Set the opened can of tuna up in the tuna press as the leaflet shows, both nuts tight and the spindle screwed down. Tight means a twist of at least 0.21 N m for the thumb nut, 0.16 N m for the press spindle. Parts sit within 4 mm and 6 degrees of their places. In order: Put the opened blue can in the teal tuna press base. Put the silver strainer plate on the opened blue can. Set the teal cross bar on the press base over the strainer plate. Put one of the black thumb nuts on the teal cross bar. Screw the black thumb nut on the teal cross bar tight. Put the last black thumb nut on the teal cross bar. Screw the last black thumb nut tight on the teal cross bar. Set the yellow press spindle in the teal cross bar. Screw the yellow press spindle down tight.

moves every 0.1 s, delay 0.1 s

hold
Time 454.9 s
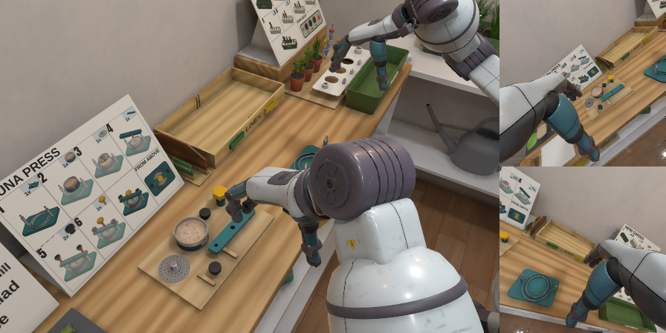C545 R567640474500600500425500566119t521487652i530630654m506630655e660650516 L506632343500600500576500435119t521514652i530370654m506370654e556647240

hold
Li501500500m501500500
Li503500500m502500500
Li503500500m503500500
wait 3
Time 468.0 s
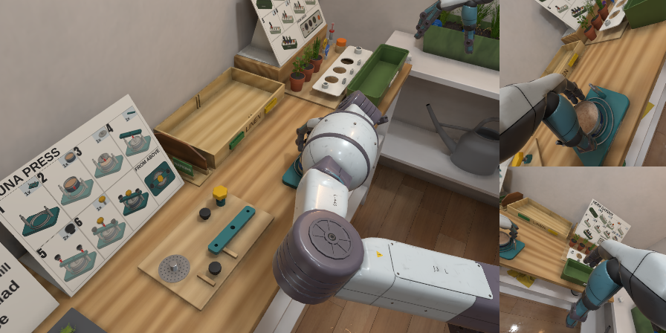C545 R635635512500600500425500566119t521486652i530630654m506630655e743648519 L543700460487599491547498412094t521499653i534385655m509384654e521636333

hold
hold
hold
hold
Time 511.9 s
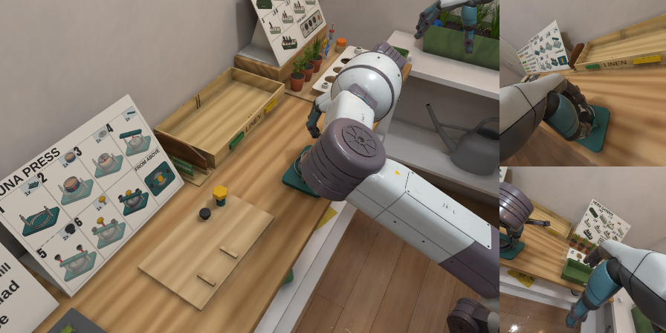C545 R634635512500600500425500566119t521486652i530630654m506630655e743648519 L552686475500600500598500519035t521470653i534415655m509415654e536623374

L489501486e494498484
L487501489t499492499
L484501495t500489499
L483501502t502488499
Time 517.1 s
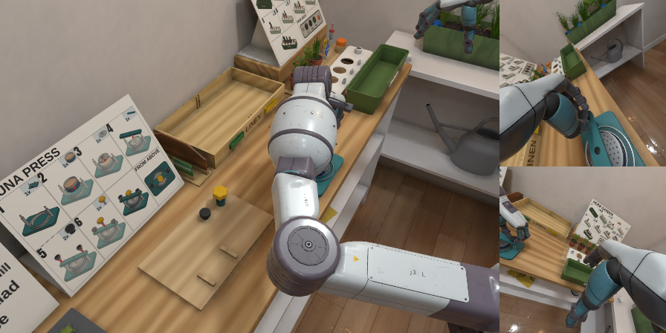C545 R634635512500600500425500566119t521486652i530630654m506630655e743648519 L553687474500600500443500418019t521461653i534421654m508423654e518655346

L500499501500534500500
L500499501499531500500e507507531
L501499500499520500500
hold
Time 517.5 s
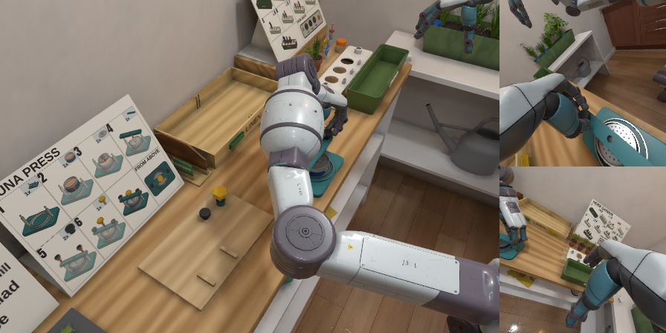C545 R634635512500600500425500566119t521486652i530630654m506630655e742648519 L552687475501600501412501452018t524461653i534421654m508424654e520660358

L501499499500502501500t498476492i498515496m500509496
hold
hold
L500500500499512500500t496477492m500508496
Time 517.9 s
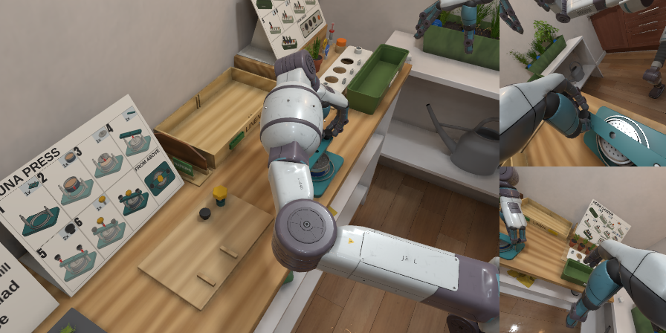C545 R634635512500600500425500566119t521486652i530630654m506630655e742648519 L553687475500600501409500459018t525461653i534421655m508424654e521660360

L500499500500522500500e507502522
L500499500500518500500
Lt496478492i498515495
Lt495479492
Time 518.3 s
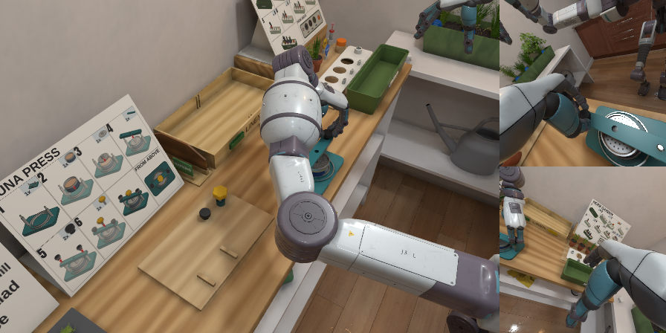C545 R634635512500600500425500566119t521486652i530630654m506630655e742648519 L553687475500600501403501477018t525461653i534420655m508424654e523660366

hold
L500499499500503500500
L500499499500511500500t494478492
L500499500500519500500
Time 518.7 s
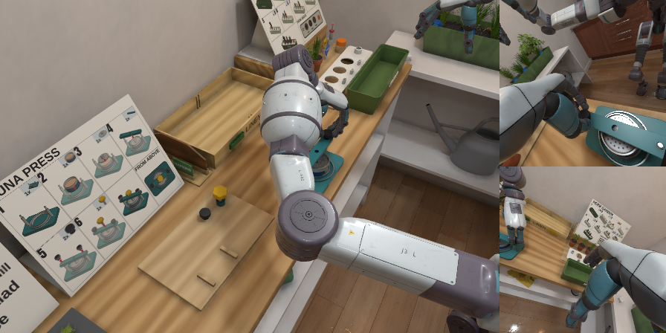C545 R634635512500600500425500566119t521486652i530630654m506630655e742648519 L553687475500600500402500479018t525461652i534420655m508424654e523660366

L500499500499516500500
Le504496508
L500499499500502501500
Lt492478492
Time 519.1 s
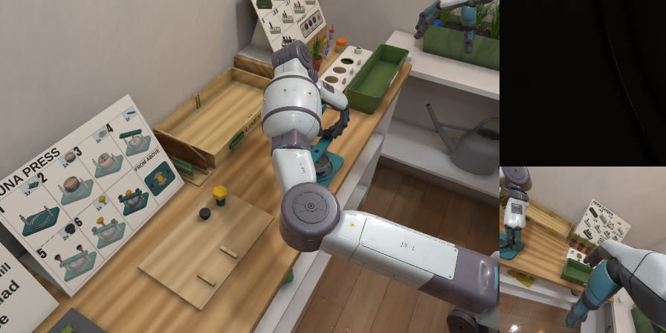C545 R634635512500600500425500566119t521486652i530630654m506630655e742648519 L553687475501600500400501496018t525461652i534420655m508425653e525661372

L500499499500500500500t495483495i498512497m500506498
L500499499500495500500t498494498i499504499m500502499
L500499499500490500500t500501500i500499500m500499500
L500498499500491500500
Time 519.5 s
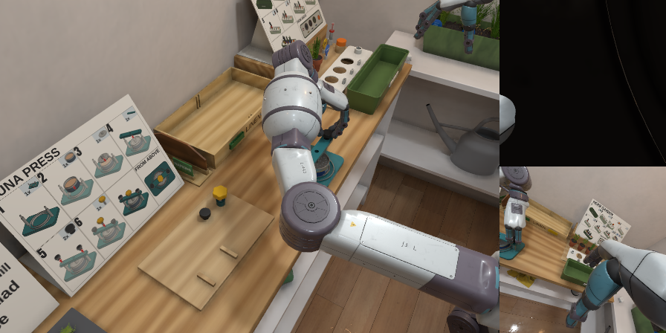C545 R634635512500600500425500566119t521486652i530630654m506630655e743648519 L553687475500600500400500493018t525461653i534420655m508424654e525660371

L500496499500494500500i500499500m500499500
L500485499500496500500t500501500
L497474498500495500500t500503500i500497500m500498500e500484495
L482469488500484500500t499507500i500494499m501492499e494480476
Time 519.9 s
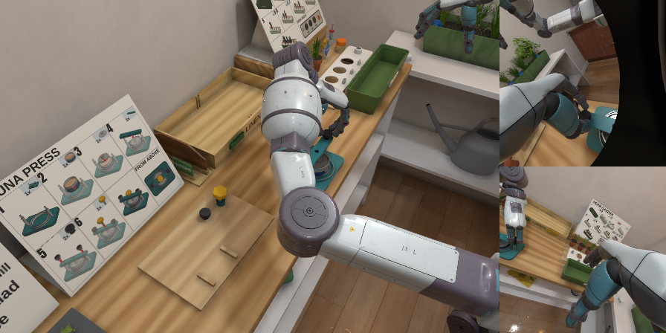C545 R634635512500600500425500566119t521486652i530630654m506630655e743648519 L552685475500600500401500483022t525463653i535418655m508422654e524660368

L466473476500472500500t498510500i499492499m501489500e487486452
L452485465500464500500t498509501i499494500m501490501e484493433
L447498461501462500500e486498427
L445505461501462500500t499502500i500499500e490500427
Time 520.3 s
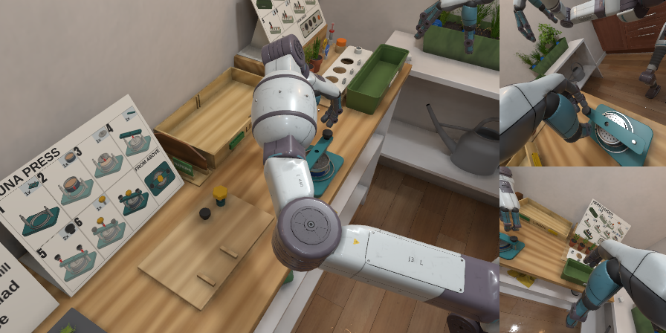C545 R635635512500600500425500566119t521486652i530630654m506630655e743649519 L541674467500600499413499451041t523472653i534410654m509412654e520653352

L447508461500463500500t499501500e495502430
Re499501500 L447509462500463500500e500503436
L447507462501463500500e502501439
L447510461500463500500e505502443
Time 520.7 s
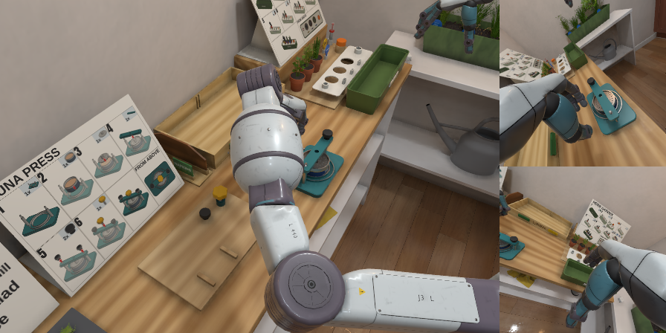C545 R634634512500600500425500566119t521486652i530630654m506630655e743648519 L522676453500600499444499417045t522475653i534410655m509410655e517653324

L446508461500463501500e507499448
L447509461500462501500e508500454
L447510462500462501500e509501458
L447509462500463501500e509498465
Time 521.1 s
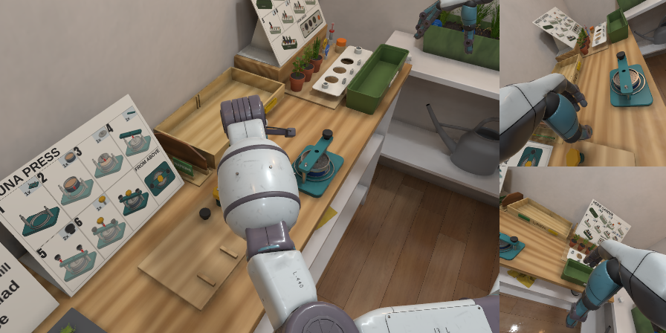C545 R634635512500600500425500566119t521486652i530630654m506630655e743648519 L497680435501600500501500400045t522475653i534409654m509409655e520654303

L447510463500463501500
L450512465500465501500
L456516469499468502500
L468520477499477502500
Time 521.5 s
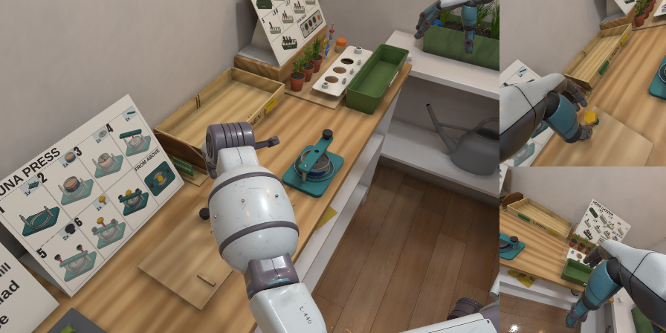C545 R634635512500600500425500566119t521486652i530630654m506630655e743648519 L476684420502600501551500414045t522475653i534409654m509409655e523654291

L481521487499487501500e502502494
L492515495499494501500e501501497
hold
hold
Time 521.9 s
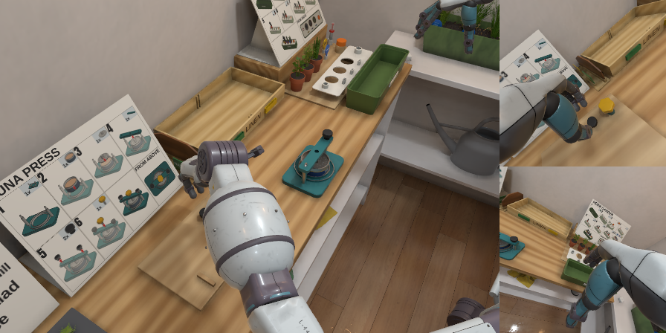C545 R634635512500600500425500566119t521486652i530630654m506630655e743648519 L466692413501600500569500428045t522475653i534409654m509409655e524655288

hold
L499508500t500497500i500501500m500502500
L499517501t500494500i500505500m500506500
L499523501t500491500i500508500m500509500
